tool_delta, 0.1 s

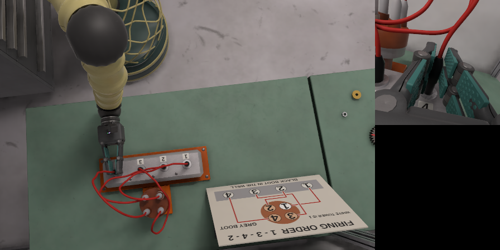R -239 1047 41, 12 0 -99, -99 -1 -12, 16. Camera 1175, 0 98 18, 100 0 0

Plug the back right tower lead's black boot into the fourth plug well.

R495500500500500500484
